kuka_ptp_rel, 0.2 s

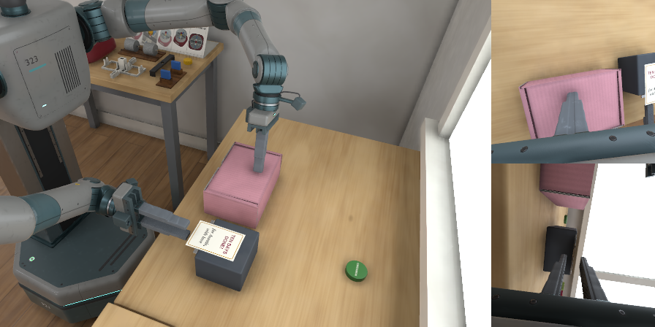R joints 92 38 -136 130 -27 -94 34, 659 -196 875, 100 8 -3, 3 0 100, 28. L joints 102 21 -104 74 110 -69 54, 735 58 898, 8 -27 -96, 8 -96 27, 0. Torso joints 581. Base. Camera 989 -640 1564, -29 69 -66, 90 42 5

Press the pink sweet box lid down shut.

R: PTP_REL {A1 -0.01, A2 -0.07, A3 0.07, A4 -0.09, A5 0.08, A6 0.04, A7 0.00}
